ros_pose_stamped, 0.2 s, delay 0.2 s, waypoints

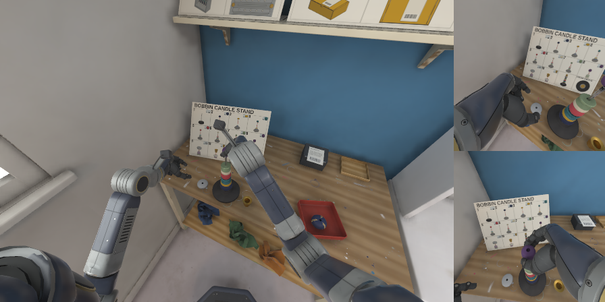R 555 52 272, 34 55 -77, 85 -53 0, 26, tips 15 26 124, 23 66 125, 6 69 125, -10 43 56, -22 41 51. L 511 206 195, 31 -57 -76, -88 -48 1, 32, tips 15 -14 124, 15 -80 125, 6 -43 74, -10 -41 66, -21 -39 60. Base. Camera 115 9 706, 71 7 -70, 10 -100 0
right_pose: {position: {x: 0.5546, y: 0.0522, z: 0.2719}, orientation: {x: -0.821, y: -0.458, z: -0.298, w: 0.166}}
right_gripper: {position: 0.0263}
right_thumb: {thumb_x: 0.0151, thumb_y: 0.0259, thumb_z: 0.1239}
right_index: {index_x: 0.0235, index_y: 0.0657, index_z: 0.1254}
right_middle: {middle_x: 0.0064, middle_y: 0.0688, middle_z: 0.1249}
right_ring: {ring_x: -0.0103, ring_y: 0.0432, ring_z: 0.0562}
right_little: {little_x: -0.0218, little_y: 0.0415, little_z: 0.0511}
left_pose: {position: {x: 0.5113, y: 0.2063, z: 0.1954}, orientation: {x: 0.808, y: -0.478, z: 0.295, w: 0.178}}
left_gripper: {position: 0.0323}
left_thumb: {thumb_x: 0.0146, thumb_y: -0.0140, thumb_z: 0.1242}
left_index: {index_x: 0.0146, index_y: -0.0795, index_z: 0.1254}
left_middle: {middle_x: 0.0058, middle_y: -0.0431, middle_z: 0.0737}
left_ring: {ring_x: -0.0097, ring_y: -0.0405, ring_z: 0.0661}
left_little: {little_x: -0.0213, little_y: -0.0388, little_z: 0.0598}
base: {forward: 0.0000, left: 0.0000, turn_left: 0.000}

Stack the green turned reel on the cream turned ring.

right_pose: {position: {x: 0.5540, y: 0.0554, z: 0.2694}, orientation: {x: -0.821, y: -0.459, z: -0.296, w: 0.169}}
right_gripper: {position: 0.0113}
right_thumb: {thumb_x: 0.0160, thumb_y: 0.0350, thumb_z: 0.1220}
right_index: {index_x: 0.0230, index_y: 0.0615, index_z: 0.1243}
right_middle: {middle_x: 0.0064, middle_y: 0.0650, middle_z: 0.1236}
right_ring: {ring_x: -0.0097, ring_y: 0.0429, ring_z: 0.0559}
right_little: {little_x: -0.0211, little_y: 0.0406, little_z: 0.0518}
left_pose: {position: {x: 0.5112, y: 0.2062, z: 0.1955}, orientation: {x: 0.806, y: -0.481, z: 0.297, w: 0.177}}
left_gripper: {position: 0.0328}
left_thumb: {thumb_x: 0.0147, thumb_y: -0.0142, thumb_z: 0.1242}
left_index: {index_x: 0.0146, index_y: -0.0797, index_z: 0.1255}
left_middle: {middle_x: 0.0058, middle_y: -0.0435, middle_z: 0.0735}
left_ring: {ring_x: -0.0098, ring_y: -0.0406, ring_z: 0.0659}
left_little: {little_x: -0.0212, little_y: -0.0386, little_z: 0.0600}
base: {forward: -0.0001, left: 0.0002, turn_left: 0.000}
